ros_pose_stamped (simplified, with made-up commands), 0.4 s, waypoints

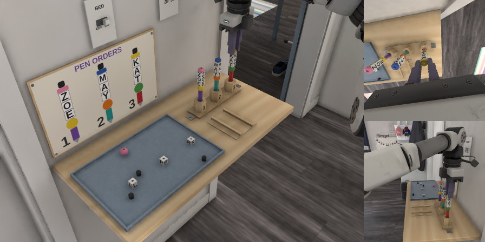R 697 -112 162, 0 0 -100, 5 -100 0, 17. Camera 170 684 670, 52 -56 -65, -73 -68 -1
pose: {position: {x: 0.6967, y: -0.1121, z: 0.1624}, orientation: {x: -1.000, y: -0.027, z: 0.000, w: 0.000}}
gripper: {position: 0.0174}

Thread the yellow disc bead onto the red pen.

pose: {position: {x: 0.6966, y: -0.1120, z: 0.1624}, orientation: {x: -1.000, y: -0.027, z: 0.000, w: 0.001}}
gripper: {position: 0.0294}
